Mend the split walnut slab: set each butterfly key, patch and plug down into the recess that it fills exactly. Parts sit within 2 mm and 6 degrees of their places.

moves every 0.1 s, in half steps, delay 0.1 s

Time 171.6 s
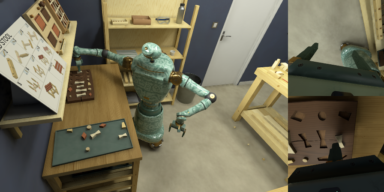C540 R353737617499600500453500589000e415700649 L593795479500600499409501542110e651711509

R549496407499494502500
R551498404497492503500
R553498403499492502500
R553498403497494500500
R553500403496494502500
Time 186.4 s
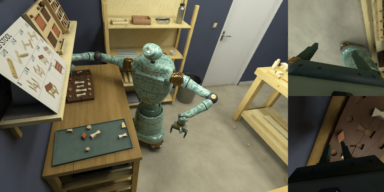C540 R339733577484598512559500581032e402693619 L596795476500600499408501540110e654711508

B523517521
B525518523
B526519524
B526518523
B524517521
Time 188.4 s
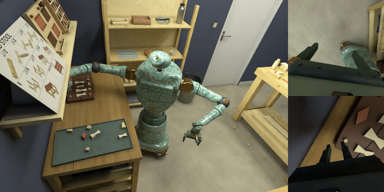C540 R356733515483598509546500589032e408693568 L621795457500600499403500526110e674711497

R561504433497500495500
R570504423497500495500
R574502421498500493500
R574502421498498493500
R575504420497498495500
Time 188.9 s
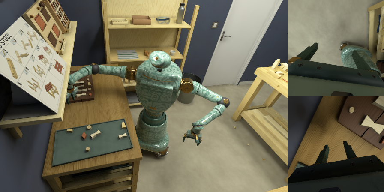C540 R373734496487599507546499589047e407692560 L621795457500600499403501526110e674711497

R574504421497500495500
R571502421497500495500e506486447
R571502421497500495500e509484441
R574502421497500495500
R574504421497500495500
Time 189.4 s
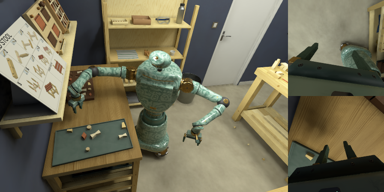C540 R394736474492600505546499589047e409689544 L621795457500600499403501526110e674711497

R571502421497500495500
R570504423497500495500
R567508429497500495500
R559512438495500496500
R541520456494498495500
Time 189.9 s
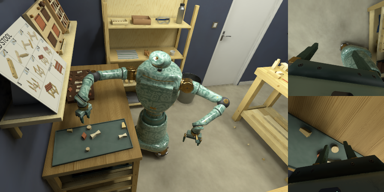C540 R413738453497600503546499589047e414687525 L621795457500600499403501526110e674711497

R524526473495498493500
R512524489497500495500
R504514498
R500504500498500499500
hold
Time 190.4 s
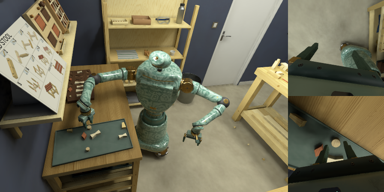C540 R418743448501600501546499589047e417690520 L621795457500600499403500526110e674711497

hold
R500500503
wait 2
R500498500
hold
R500500500
R502510501
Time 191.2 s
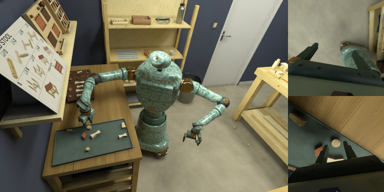C540 R418743448501600500545499589047e417690520 L621795457500600499403500526110e674711497

R502518501
R499522502
R499522502
R502514501
R502506501
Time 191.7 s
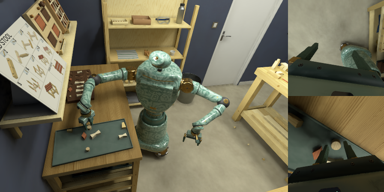C540 R418748448501600500545499589047e416693520 L621795457500600499403500526110e674711497

hold
hold
R500500500500498500460
R500500500500498500460
R500500500500500500460
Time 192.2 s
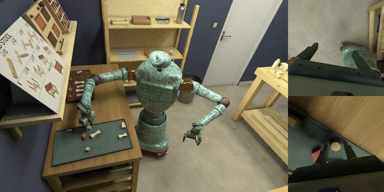C540 R418749448501600500545499589045e416693520 L621795457500600499403500526110e674711497

R499498502500500500490
R500498503500500500490
R502498501500500500490
hold
R500500500
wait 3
R499482502
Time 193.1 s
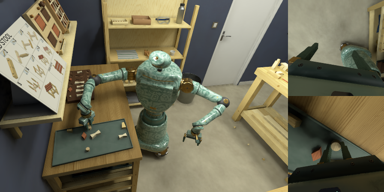C540 R418749448501600500545499589030e416693520 L621795457500600499403500526110e674711497

R500462503
R498442509e498468511
R489434519
R473440546
R457458571
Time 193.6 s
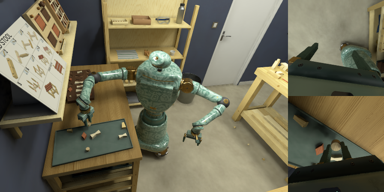C540 R417738450501600500545500589030e416688522 L621795457500600499403500526110e674711497

R449478586
R447494589
R444500592
R445502590
R446500593
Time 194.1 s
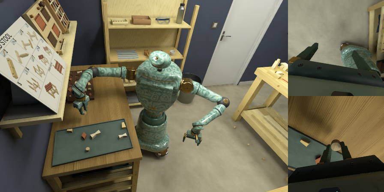C540 R403732471501600500545500589030e409688543 L621795457500600499403500526110e674711497

R447500592
R445500590
R447500589
R447500589500502500500
R445500590
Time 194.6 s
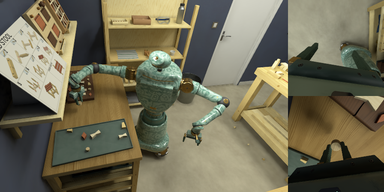C540 R388732496501600500545500589030e408692564 L621795457500600499403500526110e674711497

R445500590
R445500590
R445500590
R447500589e511514539
R447500589e509516532
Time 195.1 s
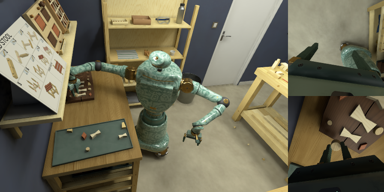C540 R373732521501600499545500589030e411696580 L621795457500600499403500526110e674711497

R447500589e509512526
R444500592e507508522
R445500590e504508514
R447500589e502506507
R448500587e498502499
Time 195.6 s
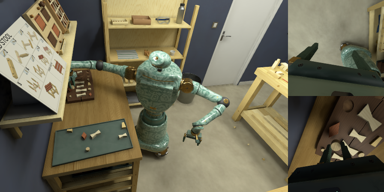C540 R358732546501600499545500589030e413699587 L621795457500600499403500526110e674711497

R450504581e494500492
R457510571e493498486
R467518551e495500488 Le500498500
R478522531
R488518516
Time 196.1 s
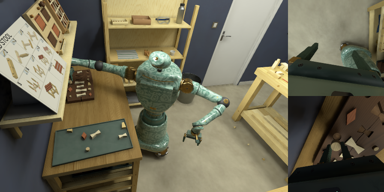C540 R346735566501600499545500589030e412699585 L621795457500600499403500526110e674711497

R495512506
hold
hold
hold
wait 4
R503508500
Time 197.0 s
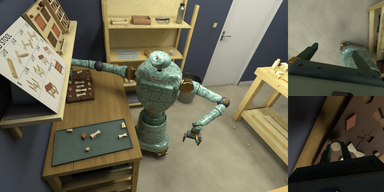C540 R344738568500600500545500589030e412699584 L621795457500600499403500526110e674711497

R504514501
R503514503
R500512500
R500510500
R500508500
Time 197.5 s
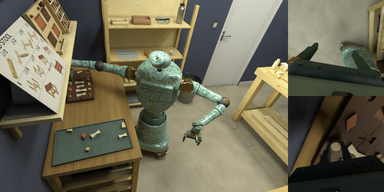C540 R344741568500600500545500589030e413700586 L621795457500600499403500526110e674711497

R502508501
R500510500
hold
R500506500500502500500
hold
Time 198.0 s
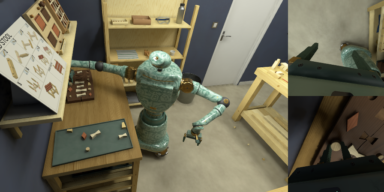C540 R345742568500600500545500589030e413701586 L621795457500600499403500526110e674711497

hold
R500502500500500500500
R500500500500500500510
R500500500500500500509
hold
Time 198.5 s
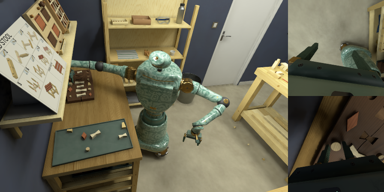C540 R344743568500600500546500589040e413701586 L621795457500600499403500526110e674711497

hold
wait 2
R502486501
R502476501
R500480500
R499490502
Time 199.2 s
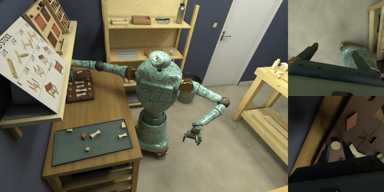C540 R345740568500600500546500589039e413700586 L621795457500600499403500526110e674711497

hold
R500498500
R500498500500500500461
hold
hold
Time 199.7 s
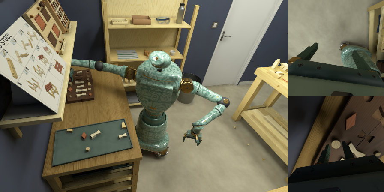C540 R344739568500600500546500589027e413700586 L621795457500600499403500526110e674711497

hold
R500502500
R500508500
R502516501
R502520501
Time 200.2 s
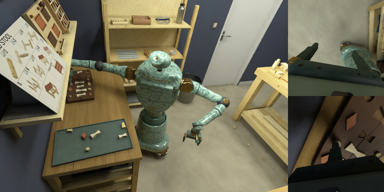C540 R344740568500600500546500589000e413700586 L621795457500600499403500526110e674711497

R502522501
R500528503
R500530503
hold
R500526503
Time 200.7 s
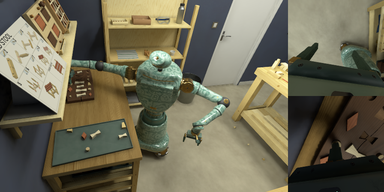C540 R344742568499600500546501589000e413700586 L621795457500600499403500526110e673711497

R500516503
R500506503
R502504501
hold
hold
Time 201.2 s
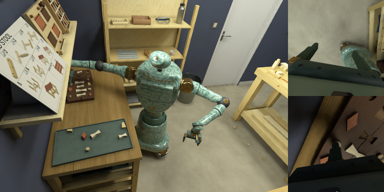C540 R344742568500600500546500589000e413700586 L621795457500600499403500526110e674711497

hold
R503488500
R508472494
R526472473500494500500e506508508
R546482453500488500532
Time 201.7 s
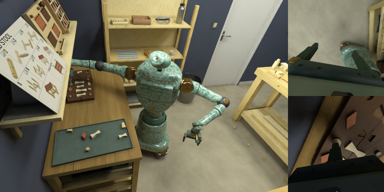C540 R346738566500600500545500589000e413700587 L621795457500600499403501526110e674711497

R562492438498486499500
R576496428500486497500
R580498424500486497500
R580498421498486499500e504502511
R581500419498486499500e502500501
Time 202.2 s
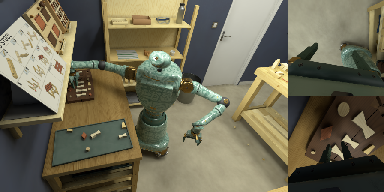C540 R364736548499600501533500594032e417702594 L621795457500600499403501526110e674711497

R580500421498486499500e497494492
R582500421500486497500e492490485
R581500422500488497500e487490478
R581498419500486497500e484488470
R581498419498486499500
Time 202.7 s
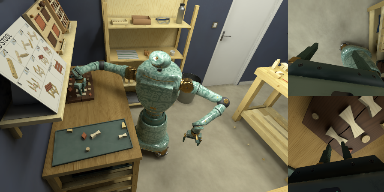C540 R386737527499600501521499598032e415700591 L621795457500600499403501526110e674711497

R581500419498486499500
R580500421498486499500
R580498421498486499500
R580498421500486497500
R581498419500486497500
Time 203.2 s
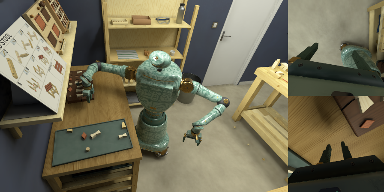C540 R408737505500600501508499600032e410696578 L621795457500600499403501526110e674711497

R581498419498486499500
R580498424498486499500
R580498424498486499500
R580500421498486499500e505478403
R580498421498486499500
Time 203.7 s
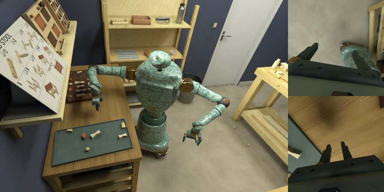C540 R430737484501600501495499600032e407691555 L621795457500600499403501526110e674711497

R578496422498486499500
R580498421498488499500
R580500421499488502500
R578498422497486500500
R580498421498486499500
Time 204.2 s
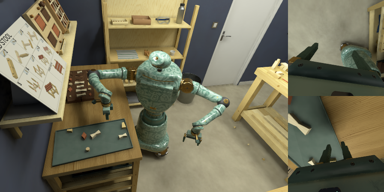C540 R451737463500600501482499598032e414686527 L621795457500600499403501526110e674711497

R580498421498486499500
R580498421497486500500
R577500421497486500500
R570506428498486499500
R561512439498486499500
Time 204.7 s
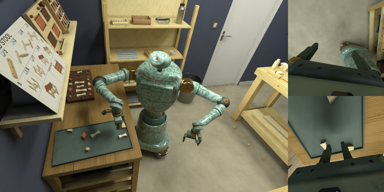C540 R473737441501600501469499595032e430685503 L621795457500600499403501526110e674711497

R542520457497486500500
R524526476497488500500
R511522488498490499500
R501514496
R498506499
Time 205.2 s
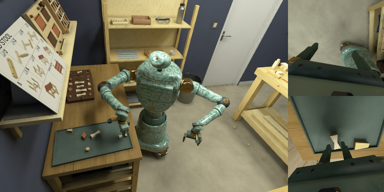C540 R481743433502600501459499591032e440689493 L621795457500600499403500526110e674711497

R500502500499498502500
hold
R499498502500500500500
R499498502
hold
